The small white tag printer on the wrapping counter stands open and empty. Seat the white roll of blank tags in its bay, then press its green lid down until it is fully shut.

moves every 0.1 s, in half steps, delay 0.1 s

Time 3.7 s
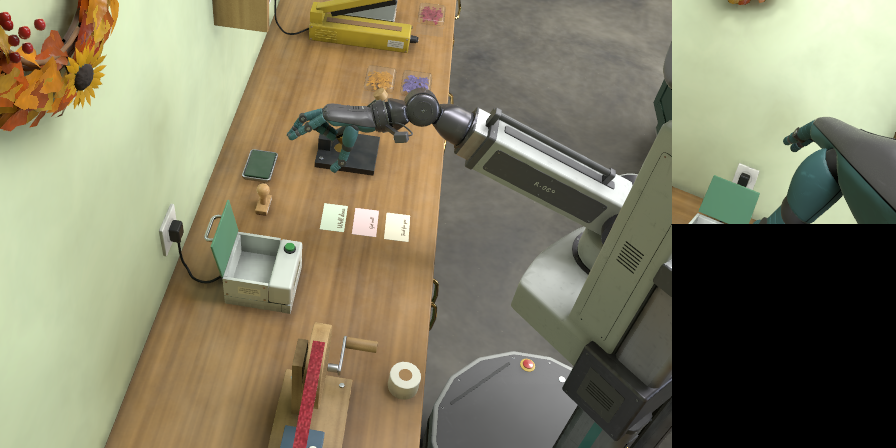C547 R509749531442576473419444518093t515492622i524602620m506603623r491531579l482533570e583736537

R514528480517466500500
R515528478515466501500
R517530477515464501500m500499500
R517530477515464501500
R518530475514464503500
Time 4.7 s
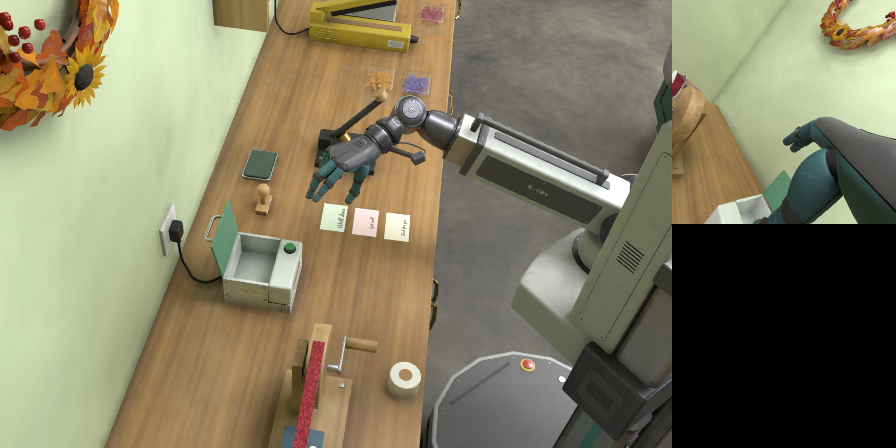C547 R519766515460584465433446449093t515493622i524601620m506603623r491531579l482533570e579745543

R525534467513466505500t500501500
R525532467511468504500t499500500i500500501
R523528472509472503500t500499500
R518524479508478503500t500499500
R511514487504486501500
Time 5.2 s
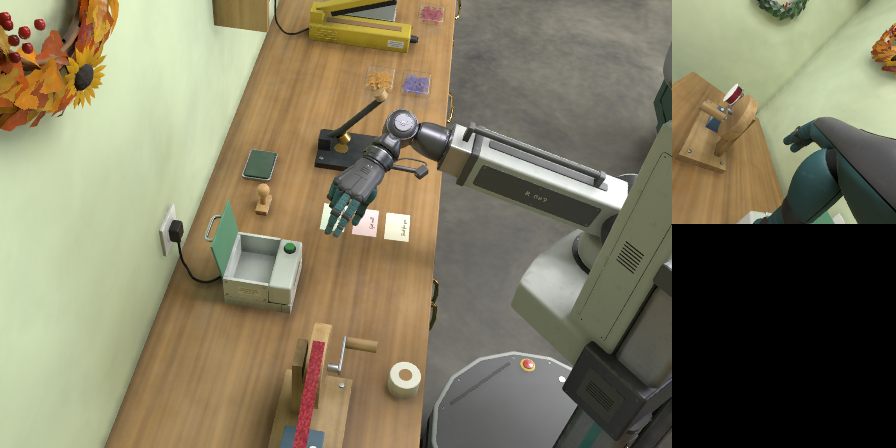C547 R526776505466587464455451425093t515493622i524602620m506603623r491531579l482533570e576750540

R505504498
R501500503
R501500503500500500500
hold
R506506496502496501500
R514518486501488503500
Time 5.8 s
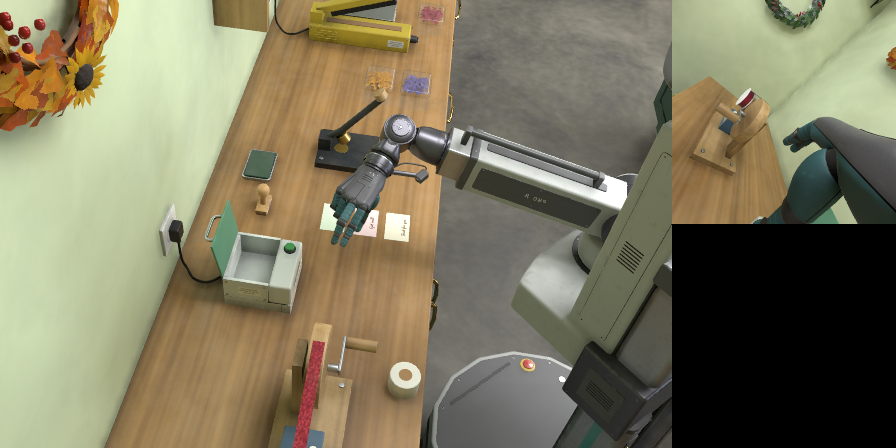C547 R528778503468587463461453421093t515493622i524601620m506603623r491531579l482533570e575752539

R524530477503478503500t500501500m500499500
R533536469505472504500t501500500
R538538467506468507500t500503500i500499500m500498500r500500499
R539536470508466507500t500501500m500499500
R539532470508464507500
